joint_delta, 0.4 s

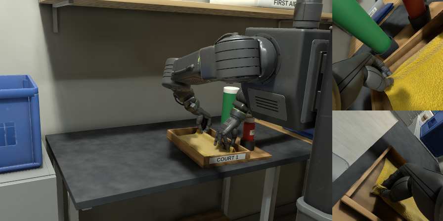R joints 75 46 -109 125 57 -43 7, 354 -75 39, 1 -14 -99, 18 97 -14, 0, tips 14 31 104, 21 44 106, 4 44 105, -11 39 102, -24 74 92. L joints 77 -4 -109 42 132 -50 -71, 549 -110 41, 0 1 -100, 15 99 1, 5, tips 13 -36 103, 17 -52 106, 3 -55 104, -11 -49 102, -23 -50 92. Torso joints 742. Base. Camera -459 749 468, 81 -53 -25, -54 -84 4

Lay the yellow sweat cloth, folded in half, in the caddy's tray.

R496504497499494502497500t501522491i495485494m500496498r500500500l500500500 L492493504490498505492495t502483492i500516494m500502499r500499500l500500500 B500500500
